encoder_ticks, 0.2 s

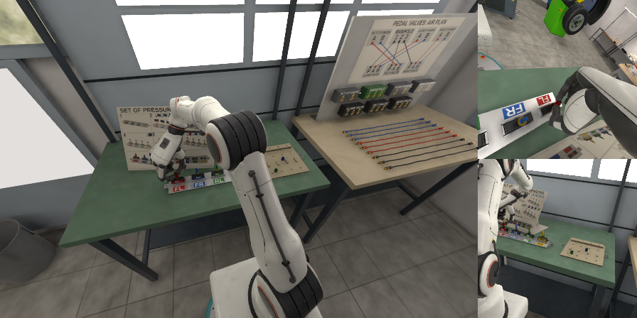R joints -15 33 78 1 104 -153, 565 253 918, 0 0 -100, -61 80 0, 1, tips 25 51 155, 26 83 157, 9 62 105, -14 57 94, -30 56 85. Torso joints 422. Base. Camera 20 133 1492, 68 -21 -70, -30 -95 0
1880,2420,2936,2063,3231,310,1,25,51,155,26,83,157,9,62,105,-14,57,94,-30,56,85,422,0,0,2048

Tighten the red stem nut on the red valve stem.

1880,2421,2936,2063,3232,310,0,25,55,152,26,78,154,9,62,102,-14,57,91,-30,56,82,422,0,0,2048
